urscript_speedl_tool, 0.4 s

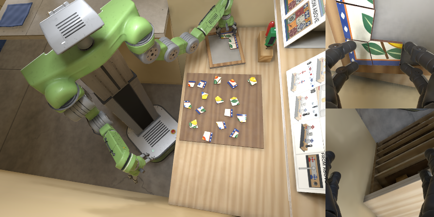R -310 1078 123, 0 100 0, 60 0 80, 126, tips 18 -74 147, 18 74 147, -18 74 147, -18 -74 147. L 232 1124 999, 13 99 1, -99 13 3, 69, tips 19 43 147, 18 -42 146, -18 -42 146, -18 42 147. Base. Camera 2050, -17 91 39, 98 18 0

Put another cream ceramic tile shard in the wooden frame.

speedl(in_tool([0.000, 0.000, 0.000, 0.00, 0.00, 0.00]), a=5) # right
rq_move(0) # right
set_thumb([0.000, 0.000, 0.000]) # right
set_index([0.000, 0.000, 0.000]) # right
set_middle([0.000, 0.000, 0.000]) # right
set_ring([0.000, 0.000, 0.000]) # right
speedl(in_tool([0.196, 0.042, -0.027, -0.03, 0.02, 0.93]), a=5) # left
rq_move(116) # left
set_thumb([0.000, 0.000, 0.000]) # left
set_index([0.000, 0.000, 0.000]) # left
set_middle([0.000, 0.000, 0.000]) # left
set_ring([0.000, 0.000, 0.000]) # left
set_base([0.000, 0.000, 0.000])
